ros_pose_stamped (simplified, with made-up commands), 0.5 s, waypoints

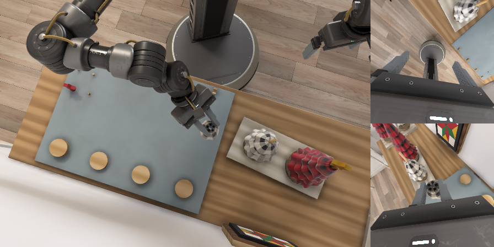R 555 -224 283, 58 40 -71, 56 -83 0, 29. L 446 100 409, 0 0 -100, 0 -100 0, 110. Base. Camera 667 -325 1182, -15 4 -99, 23 97 0
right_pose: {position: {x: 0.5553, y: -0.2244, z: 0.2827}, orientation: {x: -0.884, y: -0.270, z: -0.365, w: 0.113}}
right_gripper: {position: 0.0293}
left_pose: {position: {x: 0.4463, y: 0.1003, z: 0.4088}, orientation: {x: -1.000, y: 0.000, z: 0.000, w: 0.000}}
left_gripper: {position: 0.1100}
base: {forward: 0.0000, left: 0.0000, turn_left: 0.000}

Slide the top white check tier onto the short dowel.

right_pose: {position: {x: 0.6102, y: -0.0892, z: 0.3215}, orientation: {x: -0.832, y: -0.400, z: -0.345, w: 0.166}}
right_gripper: {position: 0.0196}
left_pose: {position: {x: 0.4464, y: 0.1002, z: 0.4089}, orientation: {x: -1.000, y: 0.000, z: 0.000, w: 0.000}}
base: {forward: 0.0001, left: 0.0000, turn_left: 0.000}
